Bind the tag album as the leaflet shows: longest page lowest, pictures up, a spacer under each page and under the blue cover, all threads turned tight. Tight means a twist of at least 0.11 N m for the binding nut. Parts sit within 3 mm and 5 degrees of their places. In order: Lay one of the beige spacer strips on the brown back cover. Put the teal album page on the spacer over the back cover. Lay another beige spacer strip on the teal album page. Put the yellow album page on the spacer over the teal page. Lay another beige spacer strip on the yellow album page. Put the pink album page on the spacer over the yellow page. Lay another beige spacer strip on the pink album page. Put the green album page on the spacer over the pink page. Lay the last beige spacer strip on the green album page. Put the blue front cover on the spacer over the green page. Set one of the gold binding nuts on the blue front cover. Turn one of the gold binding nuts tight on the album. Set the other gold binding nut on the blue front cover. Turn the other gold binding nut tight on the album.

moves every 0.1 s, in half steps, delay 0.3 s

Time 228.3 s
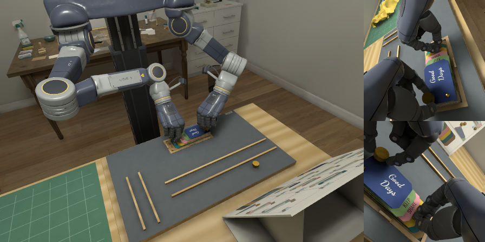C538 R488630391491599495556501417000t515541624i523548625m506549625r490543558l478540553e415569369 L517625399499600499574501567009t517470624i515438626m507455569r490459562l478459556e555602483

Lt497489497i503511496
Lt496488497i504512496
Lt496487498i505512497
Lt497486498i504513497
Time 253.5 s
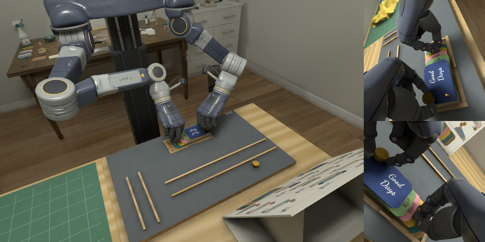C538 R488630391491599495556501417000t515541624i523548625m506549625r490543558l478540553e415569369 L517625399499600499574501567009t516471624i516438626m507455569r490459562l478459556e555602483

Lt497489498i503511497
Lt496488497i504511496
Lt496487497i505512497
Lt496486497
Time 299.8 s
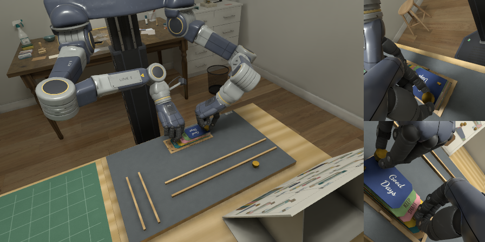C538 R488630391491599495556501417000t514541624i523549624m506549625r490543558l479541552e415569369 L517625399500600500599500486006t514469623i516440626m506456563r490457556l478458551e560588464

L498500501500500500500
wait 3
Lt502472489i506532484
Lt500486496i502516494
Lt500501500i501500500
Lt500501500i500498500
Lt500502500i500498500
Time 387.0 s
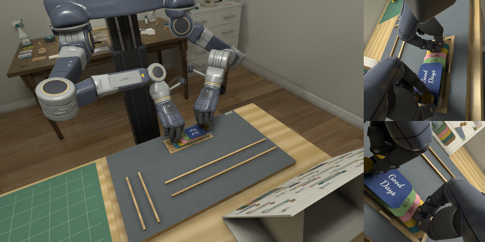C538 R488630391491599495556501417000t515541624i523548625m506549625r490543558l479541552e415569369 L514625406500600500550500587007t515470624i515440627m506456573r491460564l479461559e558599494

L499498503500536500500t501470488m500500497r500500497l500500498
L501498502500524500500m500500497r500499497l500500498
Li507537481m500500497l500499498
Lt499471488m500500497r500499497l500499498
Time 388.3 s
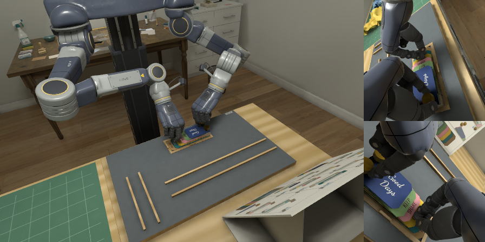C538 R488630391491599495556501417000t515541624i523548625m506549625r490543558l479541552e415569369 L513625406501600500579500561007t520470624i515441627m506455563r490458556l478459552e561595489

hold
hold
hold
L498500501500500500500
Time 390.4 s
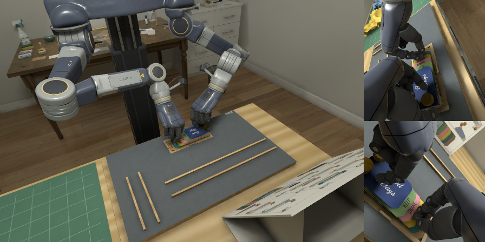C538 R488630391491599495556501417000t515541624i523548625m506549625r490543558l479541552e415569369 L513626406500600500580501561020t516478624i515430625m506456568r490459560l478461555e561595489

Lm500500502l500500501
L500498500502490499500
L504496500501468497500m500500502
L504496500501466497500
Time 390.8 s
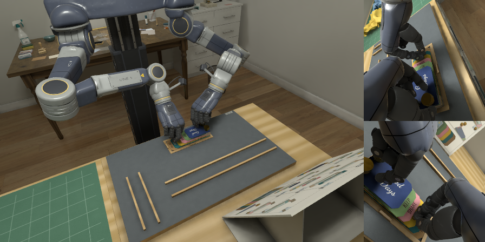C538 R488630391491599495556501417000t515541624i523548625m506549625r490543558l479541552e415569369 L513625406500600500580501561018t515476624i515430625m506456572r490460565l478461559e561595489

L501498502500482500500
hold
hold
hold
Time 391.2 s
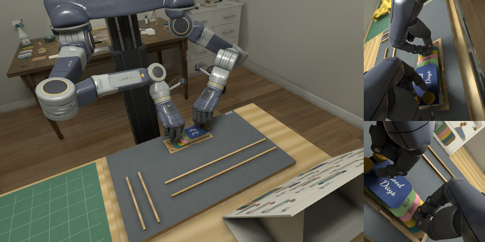C538 R488630391491599495556501417000t515541624i523548625m506549625r490543558l479541552e415569369 L514625406501600500567499574017t515476624i515431625m506456574r490460566l478461560e560596491

hold
L497500499t500497500i500504500
L495500499t500496500
Li500505500
Lt500497500i500505500
Lt500497500i500505500
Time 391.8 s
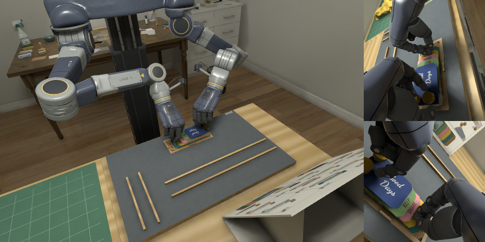C538 R488630391491599495556501417000t515541624i523548625m506549625r490543558l479541552e415569369 L514625406500600500567499574015t515474624i515433625m506456574r490460566l478461560e560597492

Lt500502500i501505500
L500500500500506500500t500501500i500501500
L500500500500512500500t501488497i502512496m500500498r500500499l501500499
L498500501500520500500t502476492i504523490m500500497r500500497l501500497
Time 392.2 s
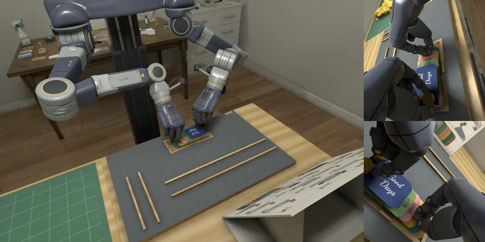C538 R488630391491599495556501417000t515541624i523548625m506549625r490543558l479541552e415569369 L514625406500600500567499574010t515472624i515438626m506456574r490460566l478461560e560597492

L498500501500524500500t503469488i506530485m500500497
L498498501500526500500m500500497r500500497l501499497
L498498501500526500500i506529486m500500497r500500497l501499497
L498498501501516502500m500500497
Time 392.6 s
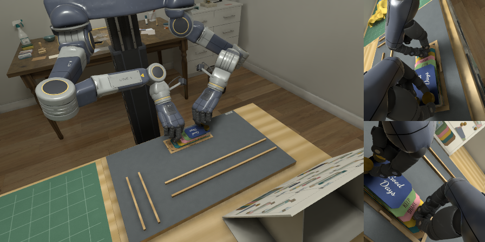C538 R488630391491599495556501417000t515541624i523548625m506549625r490543558l479541552e415569369 L514625406500600500575500566007t515470624i516440625m507456572r490460564l479461558e560596490

L498498501501506502500m500500497r500500497l500500498
hold
Lt500471488m500500497r500499497l500500498
L497500502499502498500
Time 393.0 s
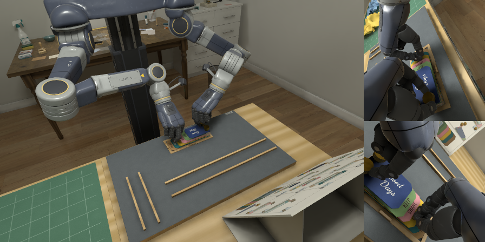C538 R488630391491599495556501417000t515541624i523548625m506549625r490543558l479541552e415569369 L514625406500600500584500555006t518469624i516440625m507456569r490460561l479460554e561595487

L497500502499510498500i506530485m500500497l500499498e506490494
L497498502500516500500
L495498503500512500500t499471488m500499498r500499499l500499499
L497500502500506500500
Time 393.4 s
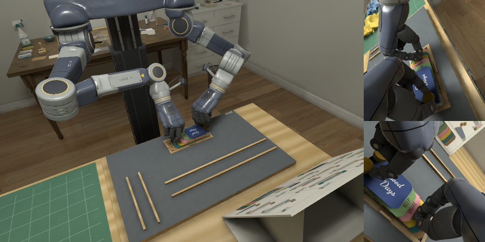C538 R488630391491599495556501417000t515541624i523548625m506549625r490543558l479541552e415569369 L514625406500600500584500554006t518469624i516440625m507456566r490459558l479460552e561595487

hold
Lm500500499r500499499l500499500
L498498504500502500500
L498498504500510500500
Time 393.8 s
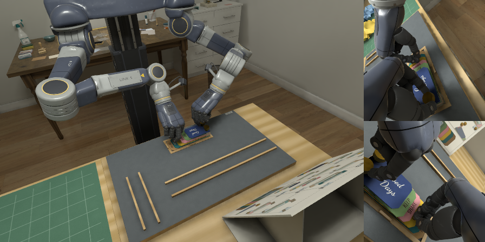C538 R488630391491599495556501417000t515541624i523548625m506549625r490543558l479541552e415569369 L514625406500600500588500548007t518469624i516440625m507455563r490459557l478459551e562593486

L496498505500518500500
L498498504500516500500
hold
Lt498471488r499499500
hold
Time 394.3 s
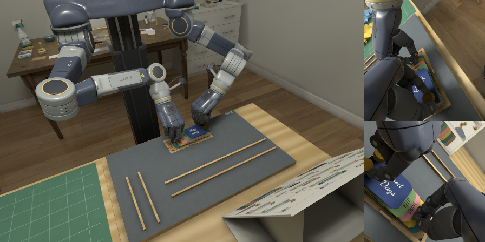C538 R488630391491599495556501417000t515541624i523548625m506549625r490543558l479541552e415569369 L514625406500600499591500542007t517469624i516440625m507455563r490458556l478458551e562593485

L497500502503502501500
L497500502503510501500
L497498502502516499500
L497500502502514499500
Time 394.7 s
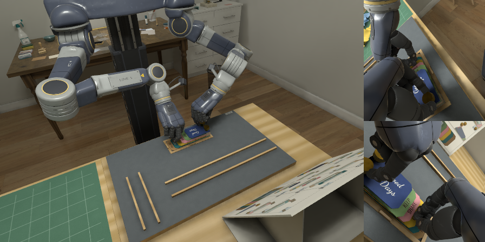C538 R488630391491599495556501417000t515541624i523548625m506549625r490543558l479541552e415569369 L514625406500600499592500539007t517469624i516440625m507455563r490457556l478458551e562593484

hold
hold
L498498504498510501500
L498498504498518501500
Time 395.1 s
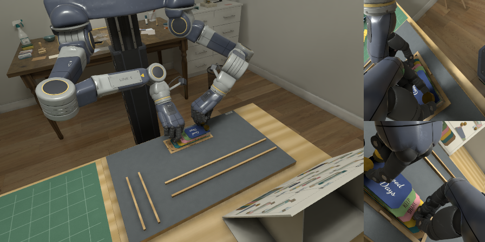C538 R488630391491599495556501417000t515541624i523548625m506549625r490543558l479541552e415569369 L514625406500600501595500532007t517469624i516440625m507455563r489457556l478458551e563592481

L498498501500514500500
L499498498500506500500
hold
hold
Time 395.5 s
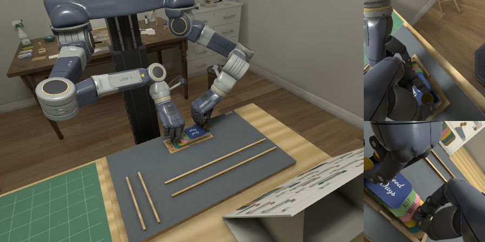C538 R488630391491599495556501417000t515541624i523548625m506549625r490543558l479541552e415569369 L513625407500600500597500525007t516469624i516441625m507455562r489457556l478458551e563592480

L498500497500510500500
L500500496499518498500
hold
L498498497500504500500t498471487
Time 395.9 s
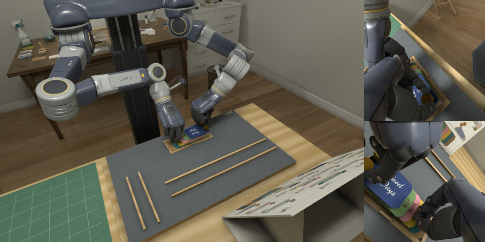C538 R488630391491599495556501417000t515541624i523548625m506549625r490543558l479541552e415569369 L514625407500600500597500523006t516469624i516441625m507455562r489457556l478458551e563591480

L499498498500502500500
hold
L497500499500500500500
hold
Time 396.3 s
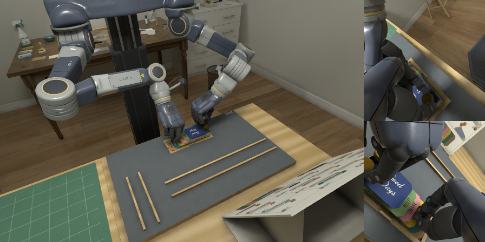C538 R488630391491599495556501417000t515541624i523548625m506549625r490543558l479541552e415569369 L514625407500600500599500515007t517469624i516441625m507455562r489457556l478458551e563591477

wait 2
Lt498475490i505525488
Lt498489497i502511496
Lt500501500i500499500
Lt500502500i500498500
Lt500502500i500497500
Lt499503500i500496500
Lt498504500i499494500m500501504r500502503l501502502
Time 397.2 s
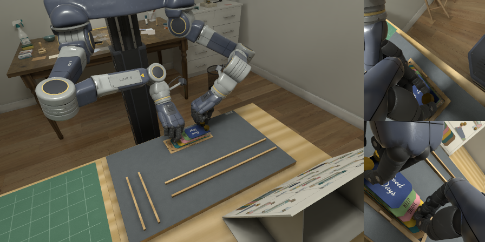C538 R488630391491599495556501417000t515541624i523548625m506549625r490543558l479541552e415569369 L513625407500600500599500515008t517471624i516440625m507455562r489457556l478458551e563591477

Lr501503504l500501503
L500500500500498500500t498501500m500500506r500502507l501502505
L500500500502470499500i500498500m500500504
L501500497501432497500r500500504
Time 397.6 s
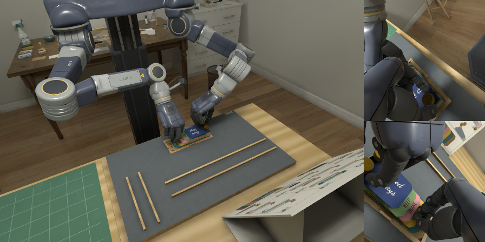C538 R488630391491599495556501417000t515541624i523548625m506549625r490543558l479541552e415569369 L513625406500600500599500515014t517474624i515435625m507455563r489458557l478459552e563591477

L501500497499414498500m499500502l500500502
L500498500498412501500m499500502r500500502e485526562
L498498501498440501500m500500502l500500502
L497498499500476500500m500500502
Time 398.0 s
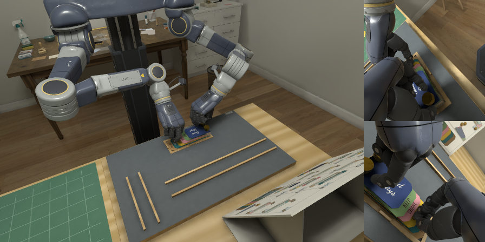C538 R488630391491599495556501417000t515541624i523548625m506549625r490543558l479541552e415569369 L514625406501600501592499539017t515476624i515431625m507456569r490460564l479461557e562593483

Lm500500502
Lm500500502l501500501
Lm500500502
hold
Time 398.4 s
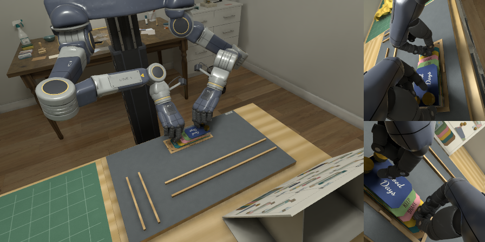C538 R488630391491599495556501417000t515541624i523548625m506549625r490543558l479541552e415570369 L514625406500600500567500574017t515475624i515431625m506456571r490460565l478461559e560597491

hold
L499502503
hold
L498500501
hold
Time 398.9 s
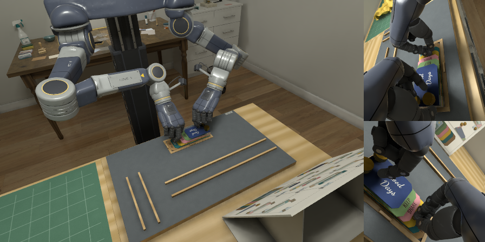C538 R488630391491599495556501417000t515541624i523548625m506549625r490543558l479541552e415569369 L514625406500600500567500574017t515475624i515431625m506456574r490460566l479461560e560597491

hold
L498498501t500496500i500504500
hold
Lt500496500
Lt500497500i500504500
Lt500497500
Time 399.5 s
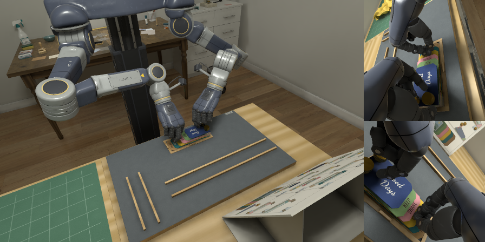C538 R488630391491599495556501417000t515541624i523548625m506549625r490543558l479541552e415569369 L514625406500600500567500574016t515475624i515431625m506456574r490460566l479461560e560597492

Lt500501500i500504500
L498498501498508501500i500504500
L498498501498516501500i501504500
L500500500500524500500t500498500i500501500
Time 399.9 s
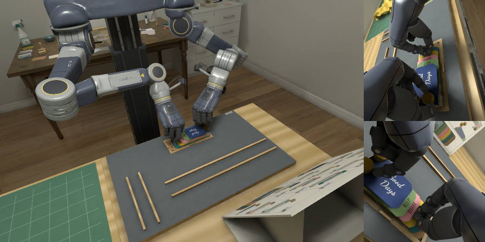C538 R488630391491599495556501417000t515541624i523548625m506549625r490543558l479541552e415569369 L514625406500600500567500574010t515471624i515436625m506456574r490460566l479461560e560597492

L500500500500532500500t501487497i502512496m500500499r500500499l500500499
L498500501500536500500t502475492i504523490m500500497r500500497l500500497
L497500499500534500500t503469487i506530485
L497498499500522500500m500500497r500500497l501500497
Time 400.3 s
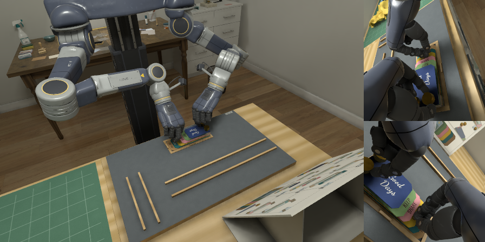C538 R488630391491599495556501417000t515541624i523548625m506549625r490543558l479541552e415569369 L514625406500600500575500566010t515472624i516438626m506456574r490460566l479461560e560596490

Lt502469487m500500497r500500497
Li506529486m500500497l501499498
Lm500500497r500500497l500500498
L498498501500502500500
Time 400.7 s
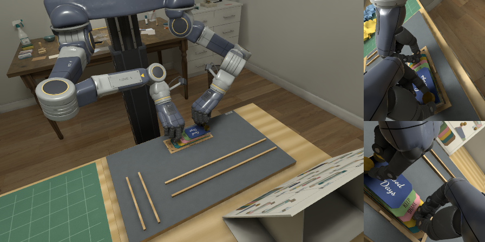C538 R488630391491599495556501417000t515541624i523548625m506549625r490543558l479541552e415569369 L514625406500600500588500548006t517469624i516440625m506456571r490460563l479461556e562594486

L498500501500510500500m500500497r500499497l500500498e506488490
L497500499500516500500
L497498499500512500500t501470487m500500497r500499498l500499498
hold
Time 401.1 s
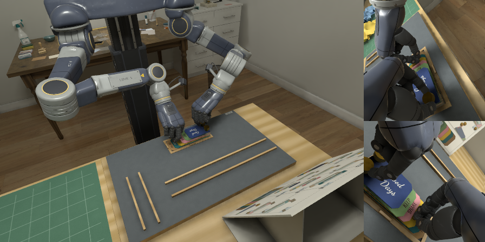C538 R488630391491599495556501417000t515541624i523548625m506549625r490543558l479541552e415569369 L514625406500600500588501547006t517469624i516440625m507456567r490460559l479460554e562594485

L497500502500502500500
Lt499470487m500499499r500499499l500499499
L498498501500502500500
L498498501502510499500
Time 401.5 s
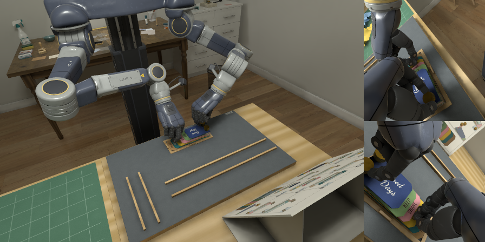C538 R488630391491599495556501417000t515541624i523548625m506549625r490543558l479541552e415569369 L514625406500600500592500540006t518469624i516440625m507456564r490459557l478459552e563593484

L496500500502518499500r499498499
L497498499500514500500
L498498501
hold
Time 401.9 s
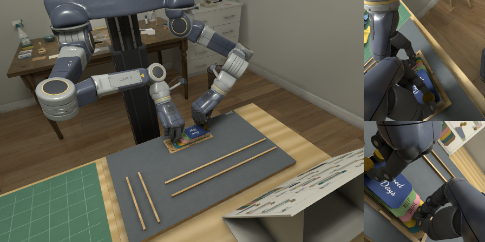C538 R488630391491599495556501417000t515541624i523548625m506549625r490543558l479541552e415569369 L514625406500600500594500535007t518469624i516440625m507455563r490458556l478458551e563592483

Lt497470487i506530485
hold
L498498501500510500500
L497498499500518500500
L497498499500514500500
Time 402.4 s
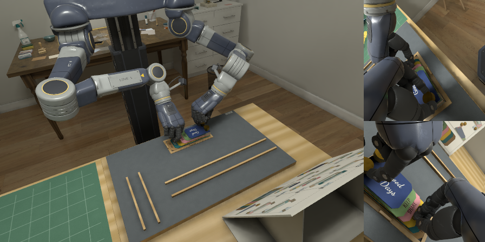C538 R488630391491599495556501417000t515541624i523548625m506549625r490543558l479541552e415569369 L514625406500600500595500531007t518469624i516440625m507455563r490457555l478458551e563592481

Lt496470487
hold
hold
L498500501499510498500
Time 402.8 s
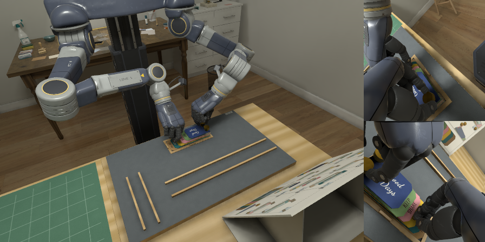C538 R488630391491599495556501417000t515541624i523548625m506549625r490543558l479541552e415569369 L514625406500600500597500523007t519469624i516440625m507455563r490457555l478458551e563591479

L498500501499518498500
L497498499500514500500t495470487
hold
hold
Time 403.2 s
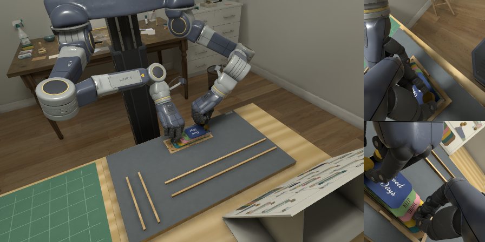C538 R488630391491599495556501417000t515541624i523548625m506549625r490543558l479541552e415569369 L514625406500600499598500518007t518469624i516440625m507455563r490457555l478458551e563591479

L498498501500510500500
L498498501500520500500
hold
Lt494470487
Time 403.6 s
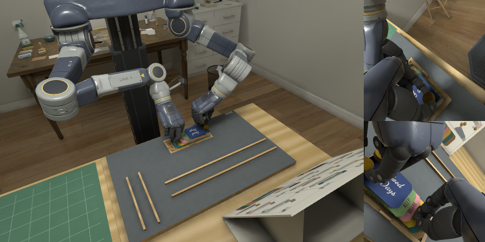C538 R488630391491599495556501417000t515541624i523548625m506549625r490543558l479541552e415569369 L514625406500600500599500514007t518469624i516440625m507455563r490457555l478458551e563590477

hold
hold
hold
hold
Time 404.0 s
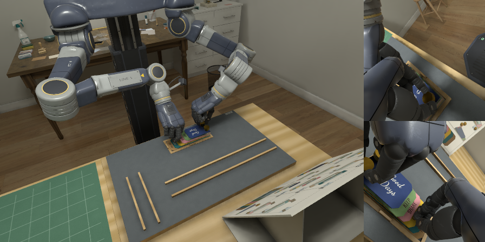C538 R488630391491599495556501417000t515541624i523548625m506549625r490543558l479541552e415569369 L514625406500600500600500506007t518469624i516440625m507455563r490457555l478458551e563590475

L497498499
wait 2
L497498499500512500500
L496498500500520500500
L496496500500516500500e502488483
Lt494470487
L497498499
